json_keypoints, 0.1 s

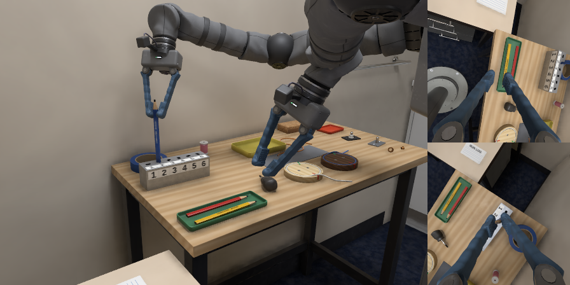R 693 -266 197, 10 40 -91, 97 -25 0, 11. L 440 -41 144, 44 -7 -89, 52 -79 32, 19. Camera 553 630 428, -1 -94 -33, -100 1 0
{"right": {"points": [680.3, -313.8, 306.5, 678.1, -261.8, 197.3, 707.7, -269.6, 197.3]}, "left": {"points": [386.8, -33.0, 251.6, 450.3, -56.1, 150.6, 430.0, -25.5, 138.3]}}

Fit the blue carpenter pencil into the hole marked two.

{"right": {"points": [678.8, -314.4, 285.4, 682.7, -263.1, 176.5, 702.1, -268.2, 176.6]}, "left": {"points": [386.8, -33.0, 251.6, 450.3, -56.1, 150.6, 430.0, -25.6, 138.2]}}
